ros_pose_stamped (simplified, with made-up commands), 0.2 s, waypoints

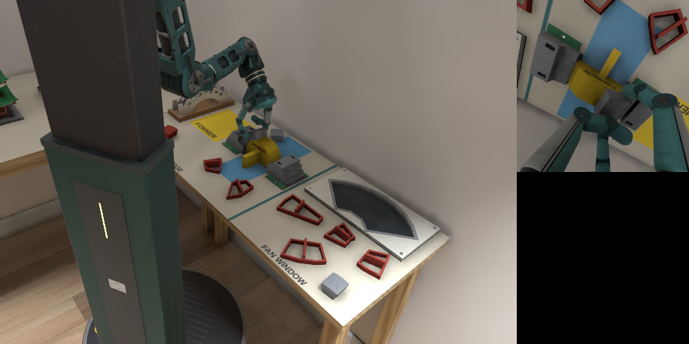R 362 -154 86, -6 -11 -99, 49 87 -12, 60, tips 0 30 107, 37 21 153, -37 21 153. Base. Camera -688 -501 759, 76 25 -60, 35 -93 6
pose: {position: {x: 0.3619, y: -0.1539, z: 0.0860}, orientation: {x: -0.253, y: -0.966, z: 0.058, w: 0.013}}
gripper: {position: 0.0596}
thumb: {thumb_x: 0.0000, thumb_y: 0.0296, thumb_z: 0.1067}
index: {index_x: 0.0367, index_y: 0.0212, index_z: 0.1528}
middle: {middle_x: -0.0366, middle_y: 0.0211, middle_z: 0.1528}
base: {forward: 0.0000, left: 0.0000, turn_left: 0.000}

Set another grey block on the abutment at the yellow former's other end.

pose: {position: {x: 0.3614, y: -0.1541, z: 0.0925}, orientation: {x: -0.253, y: -0.966, z: 0.058, w: 0.013}}
gripper: {position: 0.0602}
thumb: {thumb_x: 0.0000, thumb_y: 0.0297, thumb_z: 0.1064}
index: {index_x: 0.0370, index_y: 0.0214, index_z: 0.1523}
middle: {middle_x: -0.0366, middle_y: 0.0213, middle_z: 0.1527}
